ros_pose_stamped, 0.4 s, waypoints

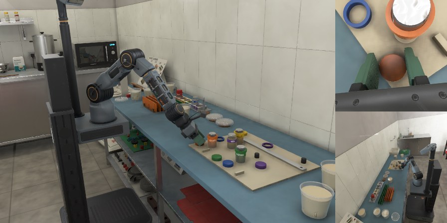R 417 -475 832, 57 -31 -76, -48 -88 0, 43. Base. Camera -281 -1589 1390, 41 86 -30, 90 -44 -4
pose: {position: {x: 0.4172, y: -0.4747, z: 0.8321}, orientation: {x: 0.909, y: -0.234, z: 0.334, w: 0.087}}
gripper: {position: 0.0431}
base: {forward: 0.0000, left: 0.0000, turn_left: 0.000}

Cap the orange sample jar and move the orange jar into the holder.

pose: {position: {x: 0.4172, y: -0.4756, z: 0.8606}, orientation: {x: 0.909, y: -0.232, z: 0.335, w: 0.086}}
gripper: {position: 0.0333}
